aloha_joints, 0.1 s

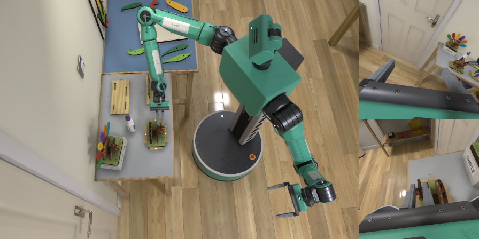R joints 99 53 -141 120 -48 -11 -55, 511 -157 166, 40 71 -58, 87 -49 0, 16. L joints -15 30 76 132 -84 98 -13, 319 521 403, 82 -35 -45, -29 -94 20, 110. Torso joints 790. Base. Camera 776 442 1734, -22 -33 -92, -85 53 1
[-0.267, 0.532, 1.322, 2.304, -1.463, 1.708, -0.223, 1.00, 1.722, 0.927, -2.468, 2.088, -0.845, -0.183, -0.966, 0.14, 0.790, 0.000, 0.000, 0.000]

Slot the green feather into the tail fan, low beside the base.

[-0.268, 0.531, 1.324, 2.306, -1.462, 1.709, -0.223, 1.00, 1.692, 1.094, -2.391, 2.133, -0.930, -0.080, -0.973, 0.14, 0.790, 0.000, 0.000, 0.000]
